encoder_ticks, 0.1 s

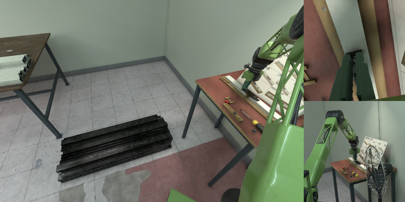R joints 1 47 85 0 47 135, 967 -16 894, 0 0 -100, 70 -72 0, 8. Torso joints 595. Camera 13 231 1519, 63 31 -71, 44 -90 0
2060,2583,3021,2050,2587,3579,8,595

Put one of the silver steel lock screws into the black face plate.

2060,2584,3022,2050,2584,3579,0,595
